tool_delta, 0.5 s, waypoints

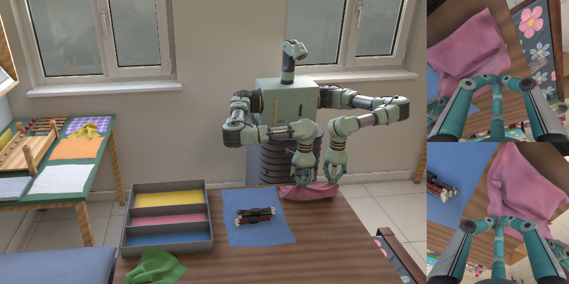R 352 852 1243, 1 100 -6, 99 0 13, 3, tips 0 -8 146, 7 7 146, -8 8 146. L 486 853 1259, 1 100 -6, 99 0 14, 2, tips 0 7 146, 6 -6 145, -8 -6 146. Base. Camera 973, -1 47 88, 100 2 0

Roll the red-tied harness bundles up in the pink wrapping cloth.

R456501531500505500497t500507496i494493496m507493495 L455501530500504500498t500494497i494506496m507506496 B500500500
